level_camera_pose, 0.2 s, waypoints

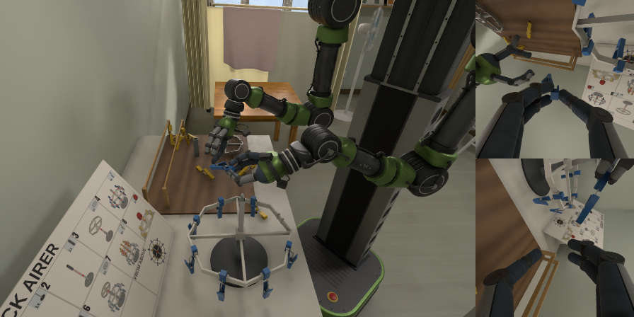R -67 495 702, -38 45 -81, -12 -89 -44, 40, tips 0 -29 145, 12 28 147, -12 28 147. L 2 442 564, -79 42 45, -38 24 -89, 6, tips 0 13 145, 12 -10 147, -12 -11 147. Base. Camera 662, 2 58 81, 100 -3 0
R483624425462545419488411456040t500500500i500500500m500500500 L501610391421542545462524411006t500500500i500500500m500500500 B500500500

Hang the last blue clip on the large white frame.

R481626430474563427505425434040 L512600381432560542456512411000t500493497i500505498m500506497
